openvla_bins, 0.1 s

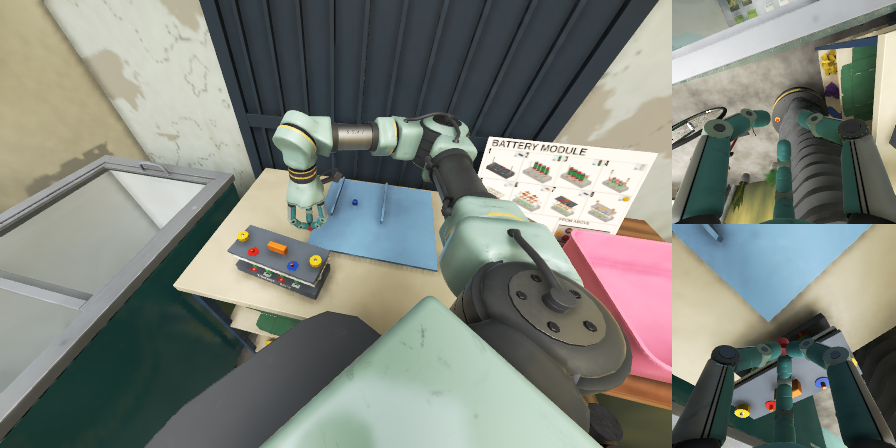R -71 -2 598, 0 68 73, 7 73 -68, 7, tips 0 -12 142, 10 6 143, -9 6 143. L -479 214 248, 0 68 73, 0 -73 68, 37, tips 0 27 146, 23 -13 146, -23 -13 146. Base. Head -37 47. Camera 1393, 0 -68 -73

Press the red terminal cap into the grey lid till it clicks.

111 131 119 128 128 128 6 128 128 128 128 128 128 128 128 128 128 128 128 128 128 128 66 128 128 128 128 128 128 128 128 128 128 128 128 128 128
